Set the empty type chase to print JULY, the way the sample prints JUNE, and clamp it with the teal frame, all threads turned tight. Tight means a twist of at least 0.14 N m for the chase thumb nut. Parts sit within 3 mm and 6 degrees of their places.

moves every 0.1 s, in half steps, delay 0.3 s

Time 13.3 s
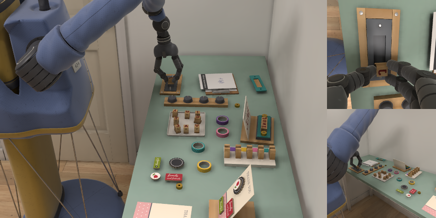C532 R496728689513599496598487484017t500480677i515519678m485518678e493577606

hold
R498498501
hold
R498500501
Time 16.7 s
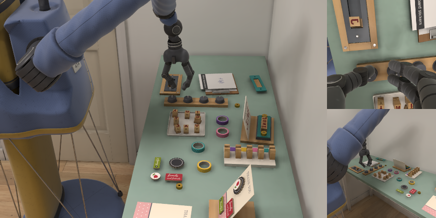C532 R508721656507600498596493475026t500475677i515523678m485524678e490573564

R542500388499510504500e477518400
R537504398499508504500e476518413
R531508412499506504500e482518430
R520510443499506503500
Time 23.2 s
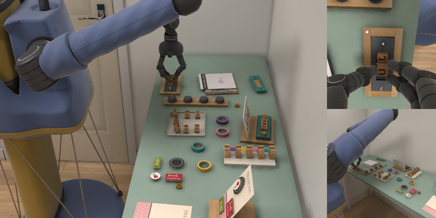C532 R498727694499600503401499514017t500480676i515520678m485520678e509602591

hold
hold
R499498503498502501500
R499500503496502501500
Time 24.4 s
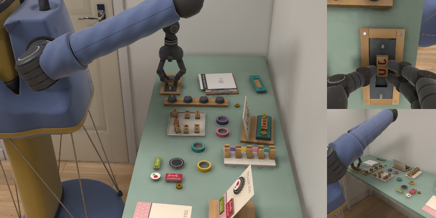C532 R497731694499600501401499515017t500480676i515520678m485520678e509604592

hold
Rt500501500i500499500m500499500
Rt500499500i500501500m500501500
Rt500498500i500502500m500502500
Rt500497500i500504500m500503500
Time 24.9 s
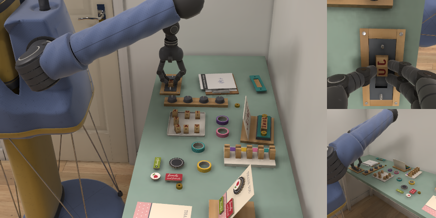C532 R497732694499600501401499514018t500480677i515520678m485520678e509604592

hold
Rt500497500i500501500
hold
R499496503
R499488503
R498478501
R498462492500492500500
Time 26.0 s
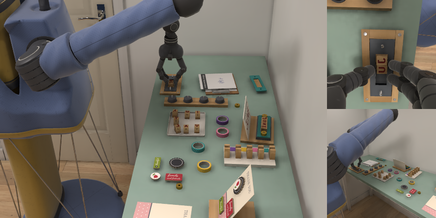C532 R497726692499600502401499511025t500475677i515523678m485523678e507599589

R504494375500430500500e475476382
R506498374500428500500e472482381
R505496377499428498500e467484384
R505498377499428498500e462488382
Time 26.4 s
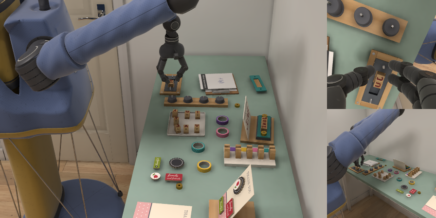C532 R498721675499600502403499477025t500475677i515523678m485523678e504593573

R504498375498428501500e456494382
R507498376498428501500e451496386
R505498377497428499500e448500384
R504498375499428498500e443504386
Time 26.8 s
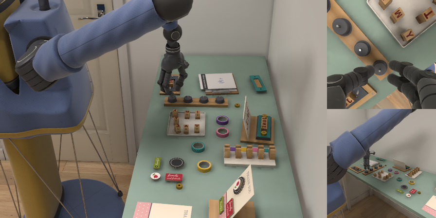C532 R500721648500600502428501431025t500475677i515523678m485523678e496589547

R505500377497430499500e439508387
R505504389497436499500e444516403
R504506408498444501500e452516421
R503510438498460501500e468514447
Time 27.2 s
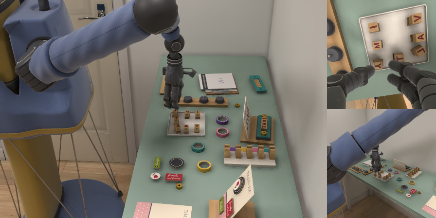C532 R501721618500600502479501402025t500475677i515523678m485523678e481590516

R502512466497476499500
R498508488497488499500
hold
hold
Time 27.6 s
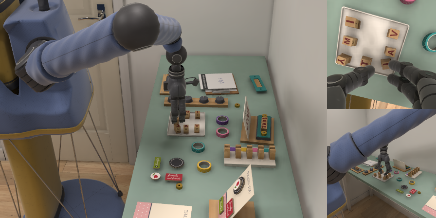C532 R502723600500600501514501401026t500475677i515523678m485523678e473593504

hold
R499510503500502500500
R499522503498502501500
R499528503497502499500
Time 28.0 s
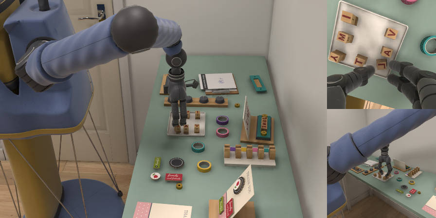C532 R502724599500600500518500402026t500475677i515523678m485523678e473593504

R499526503
R499518503
R499510503
hold
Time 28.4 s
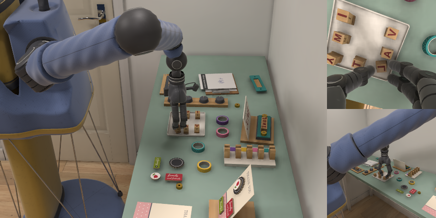C532 R502728599500600499516499401026t500475677i515523678m485523678e476595505

hold
hold
Rt500506500i500495500m500495500
hold
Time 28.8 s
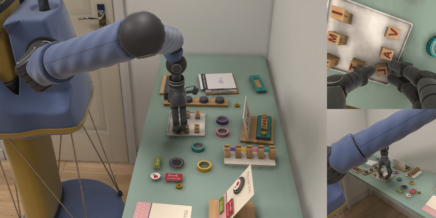C532 R502731599500600499516499401026t500475677i515523678m485523678e478597506

Rt500506500i500495500m500495500
Rt500501500i500495500m500495500
Rt500504498i500498499m500498499
Rt500505498i500497499m500498499
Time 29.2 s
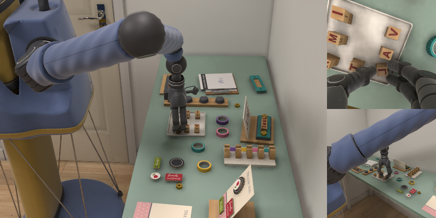C532 R502731599500600499516499401018t500480677i515520678m485520678e478597506

R498494501
R496484501t500506498i500496498m500497499
R497466503500502500500e483482493
R499448504500506500500e475470493
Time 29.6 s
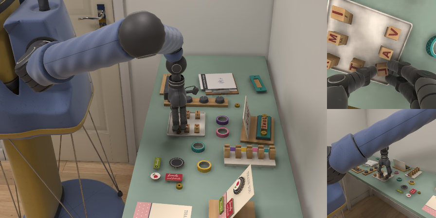C532 R502731599500600499516499401016t500481677i515519678m485519678e477597506

R499438523500520500500e484466509
R495444558500538500500e508468537
R496458592498554501500t500503499i500494499e535470569
R495476615498564501500e553480592
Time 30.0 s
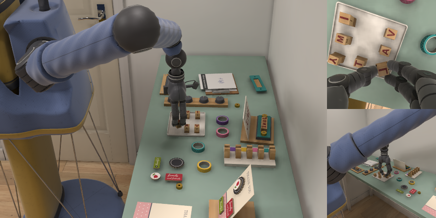C532 R502722601501600500510500400014t500482676i515520678m485517677e474591506

R493488624500566500500e558490601
R492494626500568500500e558498603
R491496624500568500500e556504602
R492500626502568499500e551508606
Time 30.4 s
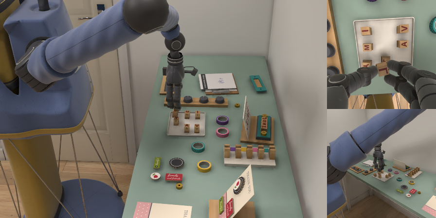C532 R501716623500600499467499406014t500482676i515520679m485516677e484585526

R492498626502568499500e544510606
R492498626502568499500e541514609
R493498624502568499500e538520605
R493498624500568500500e532522607
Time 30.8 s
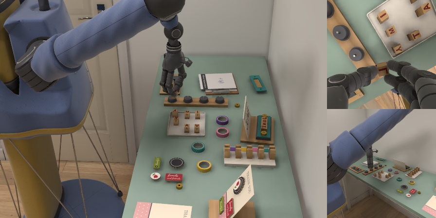C532 R500716646500600499430499429014t500482676i515520679m485516677e492585544

R491500624500568500500e528526609
R492502626501568497500e525528610
R494506619501564497500e522532602
R493516603501556497500e518536591
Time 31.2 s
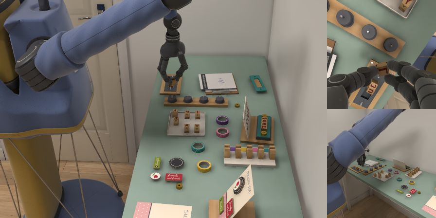C532 R499716672499600499404499471014t500482676i515520679m485516677e500588569

R495522575502544499500e515536567
R495524544502530499500
R499518517502516499500
hold
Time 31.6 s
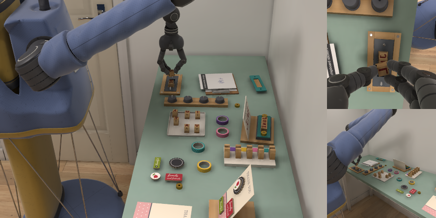C532 R498719697499600500402499518014t500482676i515520679m485516677e505595595

R498500501t500502500i500495498
R498498501
hold
R501500502499510503500t500503499
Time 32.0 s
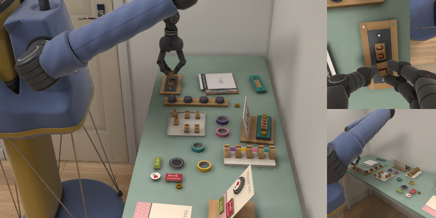C532 R498722699499600501403499525014t500482677i515520679m485516677e506598597

R503504503498528507500
R505510503499530509500
R503518501497516505500
R498522501
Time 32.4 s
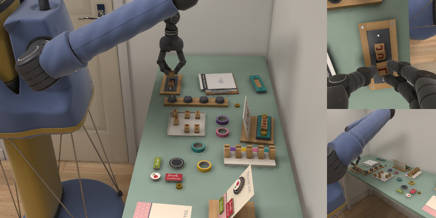C532 R498722700497600500406497534014t500481677i515519678m485516677e507600597

R496522501
R497518499
R499512496
R499506496
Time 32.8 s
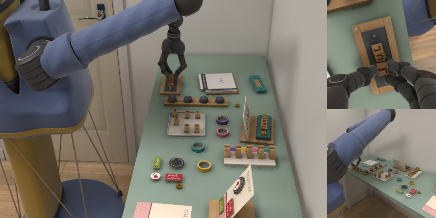C532 R499727699495600500409495540014t500481677i515519678m485516677e509604597

hold
hold
hold
R496498501497500499500
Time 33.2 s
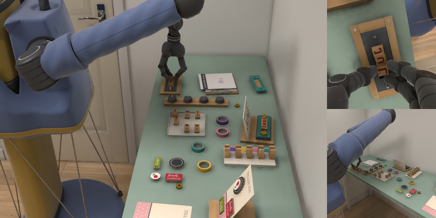C532 R499729699495600500409495540014t500481677i515519678m485516677e510605597

R496500501497500497500
R497504503
R499506503
R498510501498500501500
R498510501
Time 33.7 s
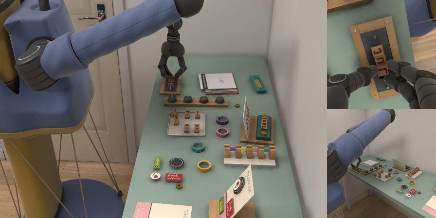C532 R498729699496600498409497540014t500481677i515519678m485516677e510605598

R498506501
R498502501
hold
hold
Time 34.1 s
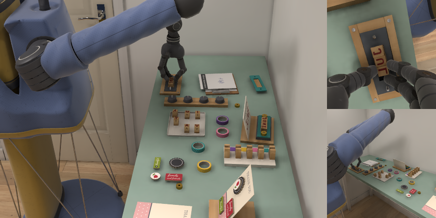C532 R498731699496600498409497540014t500481677i515519678m485516677e510606599

Rt500502499i500497499
Rt500501500i500499500
Rt500499500i500501500m500501500
Rt500498500i500502500m500503500
Rt500496500i500503500m500504500
Rt500495500i500504500m500505500
Rt500495500
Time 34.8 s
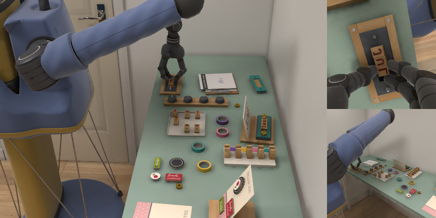C532 R498732699496600498409497540016t500480677i515521678m485517677e510606599

Ri500501500m500503501
R498496501m500502501
R498488501m500502501
R498476501e494484494
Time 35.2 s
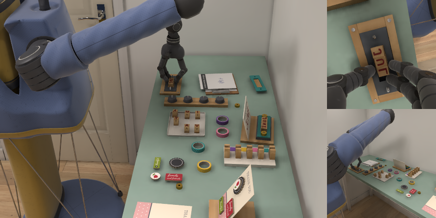C532 R498732699496600498409497540025t500475677i515524678m485521677e510606599

R499460490500508500500e490474482
R500450473499520498500t500501500
R502456434499538498500
R501472399499556498500
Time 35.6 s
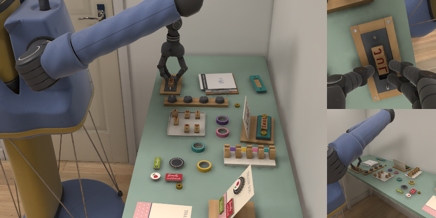C532 R498728698496600498409497541027t500474677i515524678m485523678e509605599

R504488373497568497500e493492374
R504496368497570497500e476468378
R502496369497570497500e474476372
R502496367497572499500e475500363
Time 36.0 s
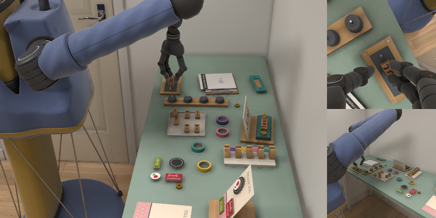C532 R499721678497600499431499572026t500475677i515524678m485523678e508600576

R504500368497572499500e474516359
R505502372499570498500e466518366
R503504384499564498500
R500506401497554499500
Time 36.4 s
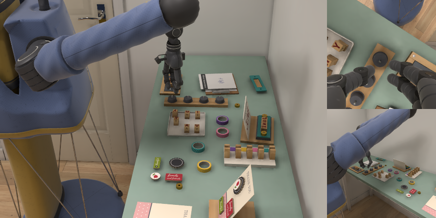C532 R500721653498600500470500595026t500475677i515524678m485523678e503597555

R500510435497538499500
R499514465498524501500
R500510487498512501500
hold
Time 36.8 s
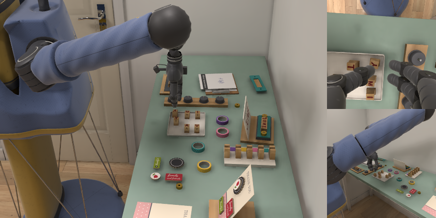C532 R501723629500600501516499599026t500475677i515524678m485523678e494602526

hold
hold
R496510501499498498500
R496522501e508512504
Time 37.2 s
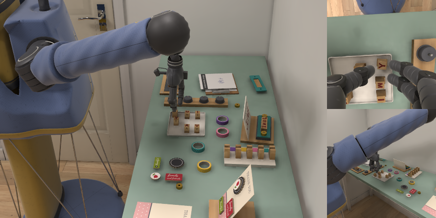C532 R501724627499600500522500598026t500475677i515524678m485523678e494604524

R497528503e508512506
R497524503e509518501
R497518503
R498510501
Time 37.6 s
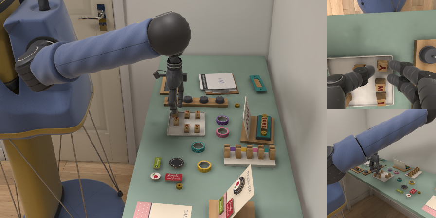C532 R501727626500600500521500598026t500475677i515524678m485523678e495605525

R498504501
hold
hold
Rt500506500i500494500m500495500
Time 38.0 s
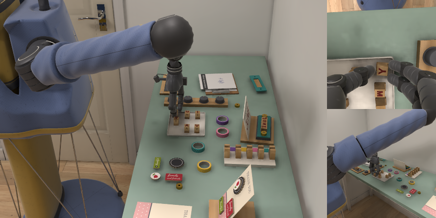C532 R501731627500600500521500598026t500475677i515524678m485523678e497608526

R499498503
Rt500506500i500494500m500494500
Rt500501500i500499500m500494500
Rt500504499i500497499m500498499
Rt500506497i500496498m500497498
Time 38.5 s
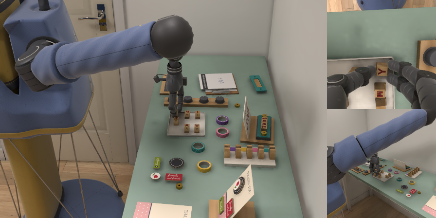C532 R501731627500600500521500598018t500479677i515520679m485520678e497608526

R499494503t500505498m500499499
R499484503m500498499
R497466503500496500500
R497446505500492500500
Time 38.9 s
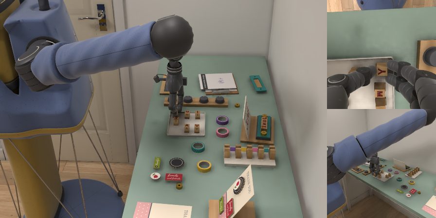C532 R501731627500600500521500598016t500480677i515520678m485519678e497607526

R498438528500478500500e487458517
R497442564500456500500
R496458600498438501500
R497476623500428500500e532474614
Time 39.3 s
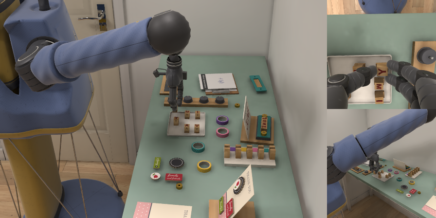C532 R501722629500600500513500599016t500480677i515520678m485519678e494601527

R495492630500426500500m500497499e533482622
R493496630502424499500e527486624
R491498631502424499500e523490625
R493498630502424499500e516492623
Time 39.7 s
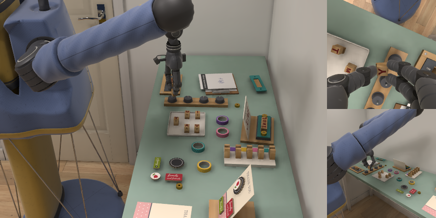C532 R500716652500600500465501594016t500480677i515520678m485519678e500594550

R495498630502424499500e510494623
R495500630502426499500e502494623
R495506623502430499500e497496616
R495516609502436499500e496504606
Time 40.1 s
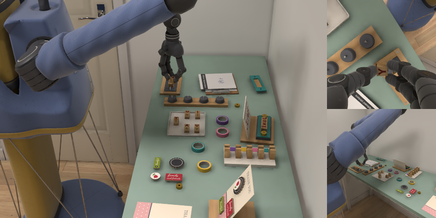C532 R499716679500600500420500560016t500480677i515520678m485519678e503591578

R496522579502450499500e499510576
R498524545502466499500e503514543
R499518517502482499500e505512515
Re504506499
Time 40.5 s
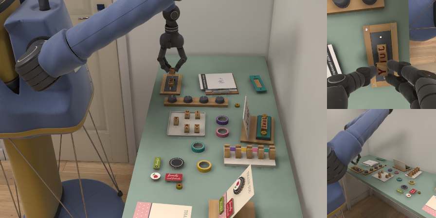C532 R499719702500600499402500518016t500480677i515520678m485519678e502591601

R498500501
R498498501502500499500
hold
R498500501502506499500
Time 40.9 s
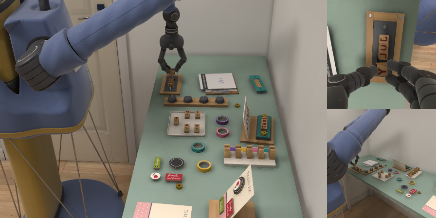C532 R499722704500600500401500510016t500480677i515520678m485519678e503592604

R498504501502516499500
R497508499502516499500
R498516501
R498520501500502500500
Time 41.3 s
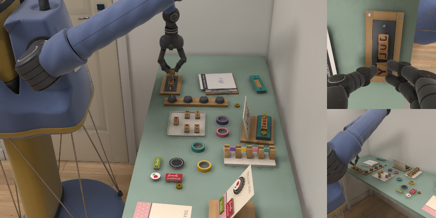C532 R499722705500600501401500513016t500480677i515520678m485519678e503592603

R498524501
R497520499
R497512497
R496504495
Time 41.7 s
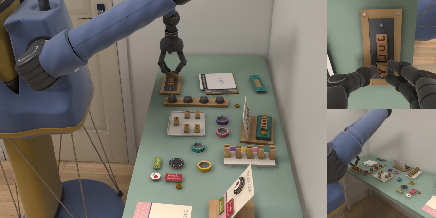C532 R499727704500600502402500519016t500480677i515520678m485519678e505597603

hold
R498500501
hold
hold
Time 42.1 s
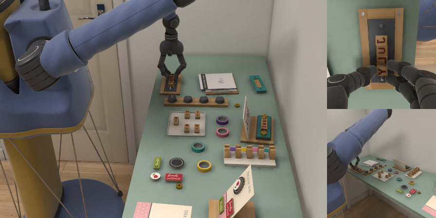C532 R498728704500600502402500519016t500480677i515520678m485519678e506598602

hold
R498498501496500501500
R498498501495500504500
R498502501
R498508501
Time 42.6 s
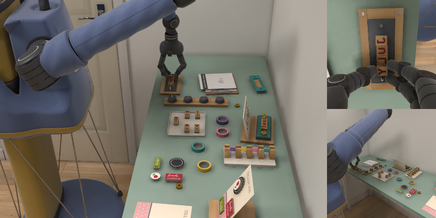C532 R498729704500600501402500519016t500480677i515520678m485519678e506598603

R498510501m500498499
R498510501
R498506501m500497499
hold
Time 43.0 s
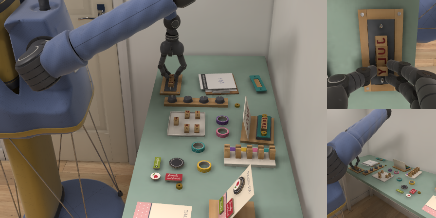C532 R498730704498600500402498519016t500480677i515520678m485519678e506599604

hold
Rt500503499
Ri500497499m500498499
Rt500501500i500499500m500499500
Rt500499500i500501500m500501500
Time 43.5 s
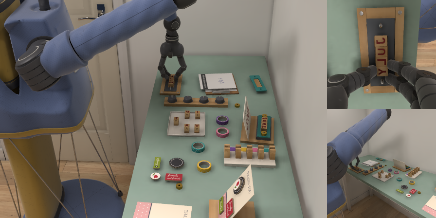C532 R498731703498600500402498519018t500479677i515521679m485520678e506600604

Rt500498500i500502500m500502500
Rt500496500i500504500m500504500
Rt500496500i500504500m500504500
Ri500502500
Rm500501500
R498496501
R498488501
R498476501e491482499
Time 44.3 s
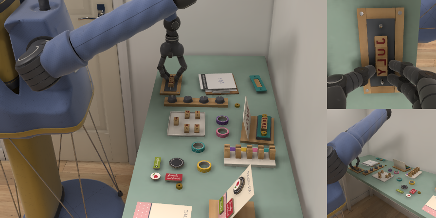C532 R498731703498600500402498519026t500475677i515524679m485524678e506600604

R499466503
R499464503
R498468501
R500476500
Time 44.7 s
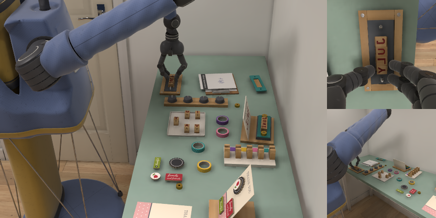C532 R498727703498600500402499519026t500475677i515524679m485524678e505596604

hold
hold
hold
hold
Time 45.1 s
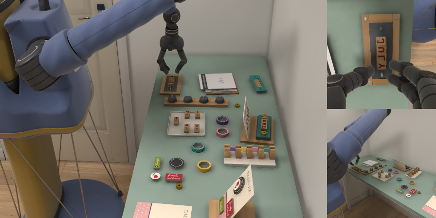C532 R498722703498600500402499519026t500475677i515524679m485524678e504593603

Rt500499500
Rt500490503i500509503m500510503
Rt500471506i500527505m500527505
Rt500446503i500550503m500550503
Rt500447498i500551499m500551499
Rt500462494i500537495m500537495
